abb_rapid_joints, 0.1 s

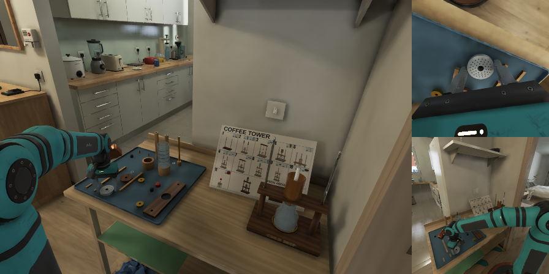R joints -10 -6 123 0 63 -1, 547 82 26, 0 0 -100, -18 98 0, 62. Base. Camera -217 -338 676, 90 -1 -44, 1 -100 4
MoveAbsJ [-9.6,-6.3,122.9,-0.1,63.3,-0.7], vmax, fine, tool0;
g_MoveTo 61.8;
Set_base [0.0,0.0,0.0];

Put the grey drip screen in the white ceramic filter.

MoveAbsJ [-9.6,-6.3,122.8,-0.1,63.4,-1.1], vmax, fine, tool0;
g_MoveTo 46.5;
Set_base [0.0,0.1,0.0];
